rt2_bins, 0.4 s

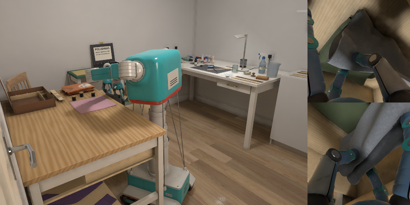R 578 -199 770, 6 9 -99, 48 87 11, 9, tips 0 -8 122, 77 0 121, 0 14 121, -75 0 122. L 382 -92 779, 3 -11 -99, 50 86 -8, 4, tips 0 -4 120, 83 0 119, 0 -21 121, -75 0 121. Base. Camera -637 1358 1383, 41 -84 -35, -90 -43 -2

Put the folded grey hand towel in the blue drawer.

0 117 109 111 140 122 128 255 128 128 128 128 128 128 128 128 128 128 128 128 115 106 109 111 137 127 255 128 128 128 128 128 128 128 128 128 128 128 128 128 128 128
